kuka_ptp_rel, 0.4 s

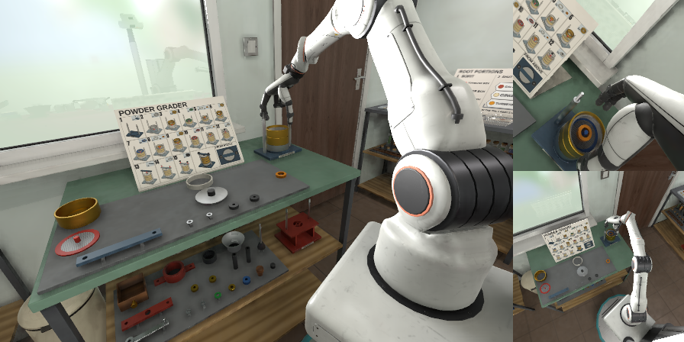R joints 40 36 67 14 59 -70, 696 -395 161, 1 -1 -100, 100 1 1, 113, tips 21 0 177, 34 133 178, 9 134 178, -14 57 94, -31 56 84. Torso joints 405. Base. Camera 56 403 392, 63 -64 -43, -73 -68 -6

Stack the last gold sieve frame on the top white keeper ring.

PTP_REL {A1 -6.14, A2 -6.52, A3 8.60, A4 -0.06, A5 -5.17, A6 6.16}
GRIP(114.0)
